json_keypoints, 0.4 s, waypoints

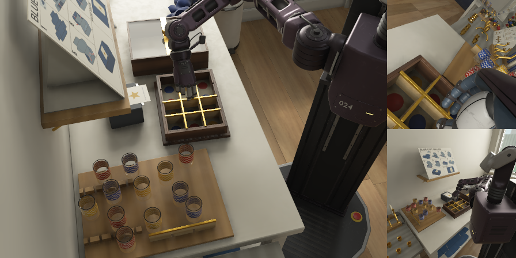R 159 -480 110, -2 0 -100, 74 68 -2, 14, tips 13 26 104, 20 52 105, 4 53 105, -8 34 56, -18 33 50. Base. Camera 956 -32 1102, -54 -29 -79, -48 88 0
{"arm": {"points": [161.4, -480.0, 230.5, 146.1, -491.3, 110.8, 171.1, -468.4, 110.2], "thumb": [13.2, 26.1, 104.3], "index": [19.6, 52.5, 105.2], "middle": [4.0, 52.6, 105.4], "ring": [-8.2, 33.6, 55.5], "little": [-18.0, 32.7, 50.3]}, "base": [0.0, 0.0, 0.000]}

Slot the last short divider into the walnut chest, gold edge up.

{"arm": {"points": [304.8, -409.3, 233.1, 293.6, -417.5, 112.7, 318.0, -394.3, 113.5], "thumb": [12.2, 25.8, 104.3], "index": [19.6, 52.6, 105.0], "middle": [5.2, 52.8, 105.4], "ring": [-8.6, 33.6, 55.4], "little": [-17.8, 32.7, 50.4]}, "base": [0.2, -0.1, 0.001]}
